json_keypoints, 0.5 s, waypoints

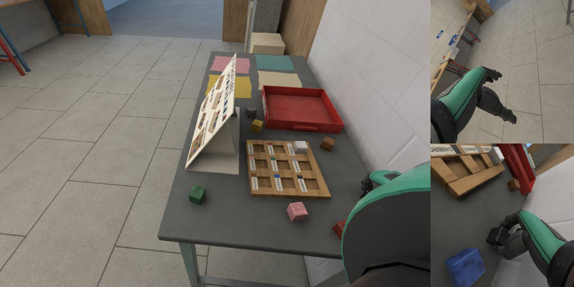R 183 -635 23, -10 -24 -97, 94 -34 -2, 34, tips 15 17 124, 24 66 125, 6 67 125, -10 40 61, -21 40 55. L 431 444 332, 0 0 -100, -100 0 0, 96, tips 15 12 123, 21 -106 124, 4 -106 125, -13 -107 122, -28 -104 102. Base. Head -25 42. Camera 96 -35 572, 64 -31 -70, -42 -91 2
{"right": {"points": [195.4, -606.7, 139.4, 157.9, -625.8, 23.8, 208.7, -644.2, 23.0], "thumb": [14.8, 17.4, 124.4], "index": [23.7, 66.5, 125.2], "middle": [6.0, 66.6, 125.0], "ring": [-9.7, 40.5, 61.1], "little": [-21.0, 39.7, 55.0]}, "left": {"points": [430.9, 443.8, 452.5, 372.7, 443.7, 332.6, 488.7, 443.6, 332.3], "thumb": [15.0, 12.0, 123.1], "index": [21.1, -105.6, 124.2], "middle": [4.0, -106.2, 125.3], "ring": [-12.6, -106.9, 121.5], "little": [-28.2, -104.4, 102.2]}, "base": [0.0, 0.0, 0.000], "head": [-0.437, 0.733]}

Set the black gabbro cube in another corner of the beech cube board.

{"right": {"points": [195.5, -606.8, 157.4, 164.8, -628.3, 41.7, 201.8, -641.7, 41.1], "thumb": [17.1, 46.7, 116.4], "index": [21.7, 50.4, 120.3], "middle": [5.9, 52.7, 119.0], "ring": [-9.7, 41.0, 57.5], "little": [-21.0, 40.3, 52.7]}, "left": {"points": [430.0, 444.0, 452.5, 371.9, 444.0, 332.6, 487.9, 444.0, 332.5]}, "base": [-0.4, -0.4, 0.000]}
